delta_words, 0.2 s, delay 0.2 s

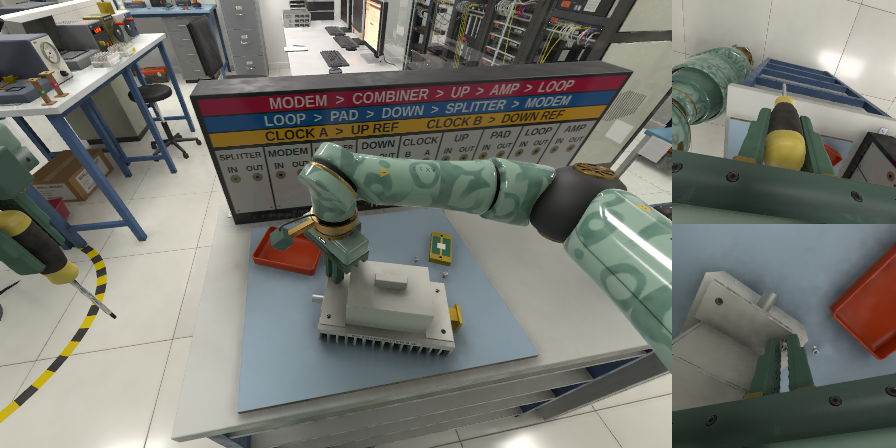R -2 414 296, 0 100 -1, -64 1 76, 9. L -327 228 194, 0 100 0, -16 0 99, 29. Base. Head -7 44. Camera 492, 0 70 72, 100 0 0

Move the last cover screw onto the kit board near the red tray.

R down 5 close 9 L right 0 close 29 B500500500
